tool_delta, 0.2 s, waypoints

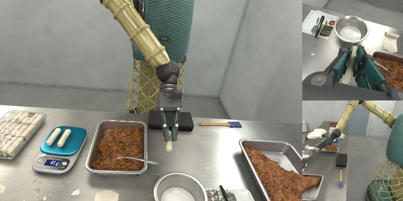R 102 463 512, 7 69 -72, -100 8 -2, 13. Camera 598, 4 54 84, 100 -8 0

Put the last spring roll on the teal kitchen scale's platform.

R490599478505500504499
